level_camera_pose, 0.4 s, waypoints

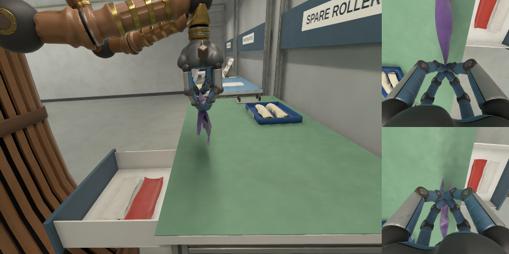R 27 145 576, 1 100 -5, -71 4 70, 4, tips 0 -12 176, 10 -1 174, 2 11 175, -13 0 176. L 28 145 816, 0 100 5, -70 4 -71, 4, tips 0 14 176, 12 0 175, 1 -9 173, -10 1 174. Base. Camera 1186, -2 34 94, 100 7 0
R507536394501600495429504570004t500500500i500500500m500500500r500500500 L507536454500600505430504429004t500500500i500500500m500500500r500500500 B500500500

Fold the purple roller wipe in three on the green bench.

R499536388500600494430504571000t500506496i491501494m498489494r513501492 L499536448500600505429504430000t500493496i490500494m500508496r510499495
